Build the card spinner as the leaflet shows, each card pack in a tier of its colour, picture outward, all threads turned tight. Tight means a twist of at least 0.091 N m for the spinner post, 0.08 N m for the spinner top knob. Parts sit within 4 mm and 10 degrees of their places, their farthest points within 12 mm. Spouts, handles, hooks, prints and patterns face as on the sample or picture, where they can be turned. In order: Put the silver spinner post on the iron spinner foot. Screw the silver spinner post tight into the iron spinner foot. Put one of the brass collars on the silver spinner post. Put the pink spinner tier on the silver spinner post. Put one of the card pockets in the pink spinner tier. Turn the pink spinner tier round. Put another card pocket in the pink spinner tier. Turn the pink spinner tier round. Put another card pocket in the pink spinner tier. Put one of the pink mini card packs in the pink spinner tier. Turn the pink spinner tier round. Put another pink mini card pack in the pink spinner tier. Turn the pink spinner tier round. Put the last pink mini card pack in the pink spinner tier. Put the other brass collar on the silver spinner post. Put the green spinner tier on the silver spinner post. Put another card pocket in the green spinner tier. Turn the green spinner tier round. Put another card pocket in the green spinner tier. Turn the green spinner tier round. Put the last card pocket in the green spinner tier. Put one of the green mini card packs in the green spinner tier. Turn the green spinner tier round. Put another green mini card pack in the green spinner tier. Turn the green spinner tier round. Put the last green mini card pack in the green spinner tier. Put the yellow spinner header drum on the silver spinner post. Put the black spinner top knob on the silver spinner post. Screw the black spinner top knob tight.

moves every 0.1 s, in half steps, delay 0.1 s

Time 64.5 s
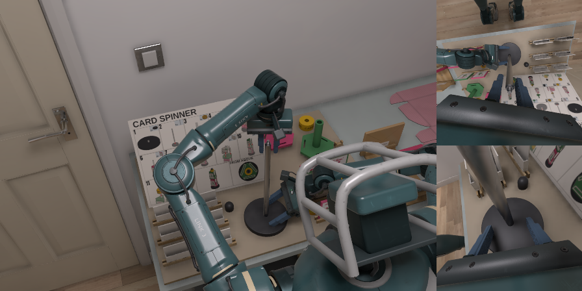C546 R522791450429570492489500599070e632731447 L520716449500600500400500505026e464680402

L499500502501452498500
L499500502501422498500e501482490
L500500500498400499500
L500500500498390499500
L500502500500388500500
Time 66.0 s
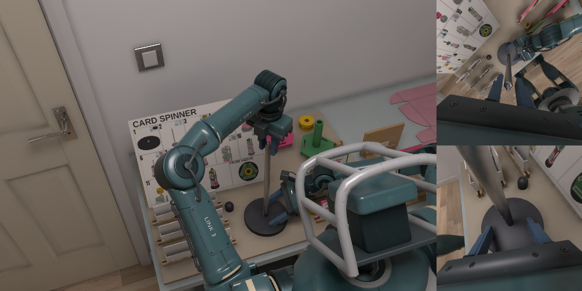C546 R522791450429570492489500599070e632731447 L520716450500600500584500445026e470665393

L499500502500388500500
L500500500500388500500
L500500500501388498500
L499502502498388499500e528474481
L499502502498388499500
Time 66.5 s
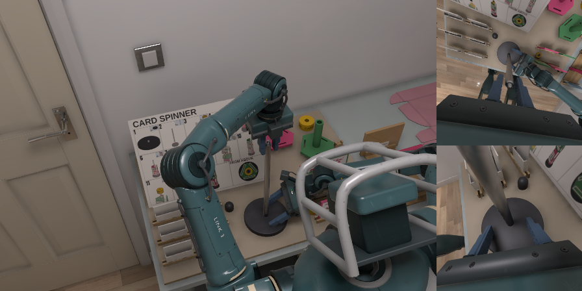C546 R522791450429570492489500599070e632731447 L520716450500600500589500545026e475658388

L499500502500388500500e518486489
L500500500500388500500e501498498
L499500502498392499500e498502501
L499500502499412498500e498502501
L500500500500436500494
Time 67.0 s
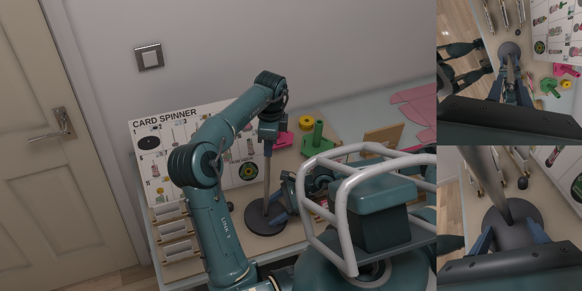C546 R522791450429570492489500599070e632731447 L520716450500600500508500600026e479655386

L500500500500466500500
L500502500500488500494
L500502500
L501502496498502499494
hold
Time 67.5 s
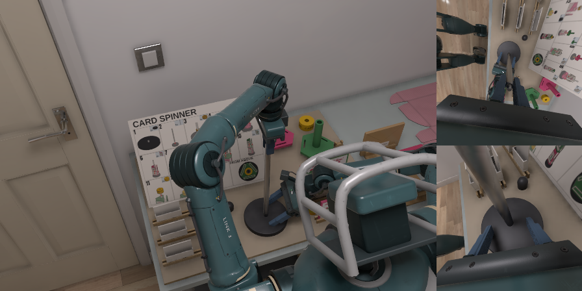C546 R522791450429570492489500599070e632731447 L520716450500600501477499597016e480654386

L501502496500506500500
L501502496500524500500
L501502498500548500500
L501502498499578502500
L501502498500602500500
